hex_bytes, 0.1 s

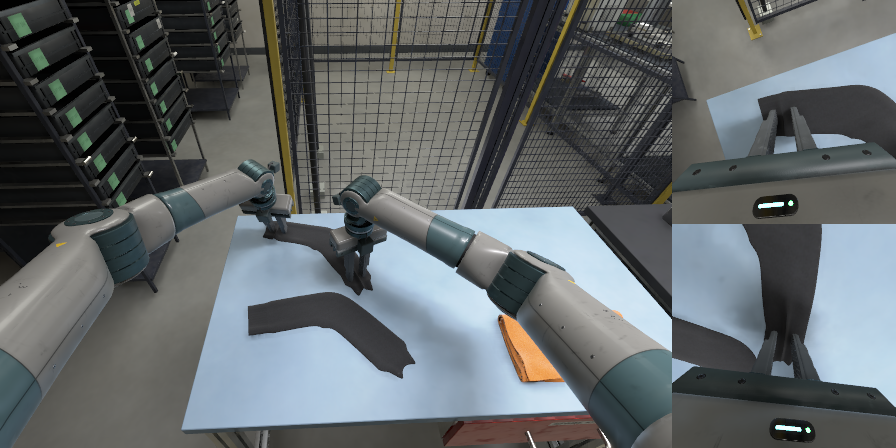R 53 681 531, 0 100 0, 91 0 41, 26. L -173 678 699, 5 94 34, 99 0 -14, 26. Base. Camera 1545, 0 69 73, 100 0 0

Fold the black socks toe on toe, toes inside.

7F88037FF8097F1800DF57FD81F8017FF7F67FEDF7800800800
